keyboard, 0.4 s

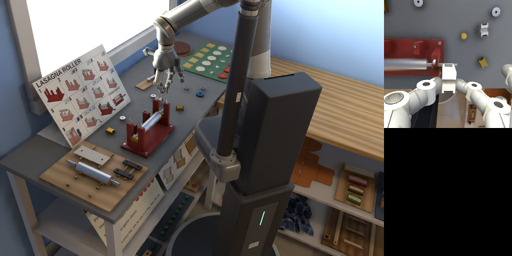R -53 812 1315, 1 100 4, 48 -4 88, 14, tips 0 -19 175, 30 94 177, 0 18 178, -30 95 177. Base. Camera 1870, 5 62 79, 100 -8 0

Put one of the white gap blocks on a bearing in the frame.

> a4 f19 s24 q1 x14
